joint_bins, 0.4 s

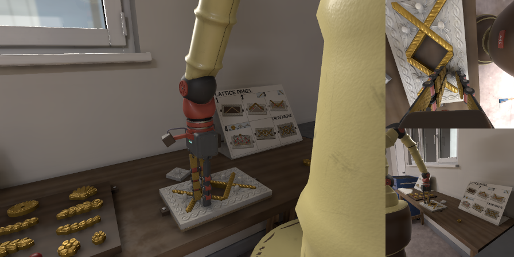R joints -13 -6 42 117 -1 28 103, 389 79 846, -1 -1 -100, -100 0 1, 27. Torso joints 160. Base. Camera -51 256 1160, 91 -32 -27, -35 -94 -5

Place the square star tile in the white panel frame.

129 127 121 124 128 140 127 53 128 128 128 128
